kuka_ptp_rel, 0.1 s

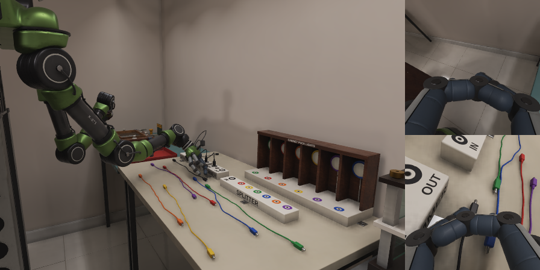R joints -27 32 68 139 78 -20, 660 -122 22, 2 -82 -57, -87 -30 40, 0, tips 0 -11 146, 12 -22 97, -12 25 147. L joints 34 6 135 148 102 -57, 287 566 175, -54 62 -57, 84 37 -39, 0, tips 0 11 145, 12 21 98, -12 -25 146. Torso joints 552. Base. Camera 82 -1140 419, 48 86 -19, 87 -49 0

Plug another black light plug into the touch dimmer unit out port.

R: PTP_REL {A1 0.18, A2 -0.19, A3 -0.50, A4 -0.05, A5 -0.64, A6 0.31}
